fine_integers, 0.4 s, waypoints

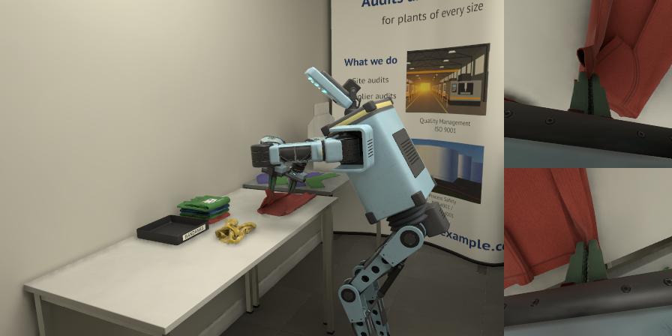R 516 -175 26, 34 1 -94, 94 1 34, 5. L 503 73 101, 18 0 -98, -98 0 -18, 4. Base. Camera -474 1923 616, 50 -85 -19, -87 -50 -4
51620,-17484,2631,20291,20470,3584,461,50261,7299,10113,-21218,21293,-2000,351,0,0,0

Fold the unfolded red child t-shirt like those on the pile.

51487,-17425,2632,20288,20470,3587,564,49887,7304,9454,-21008,21088,-2313,496,4,27,1
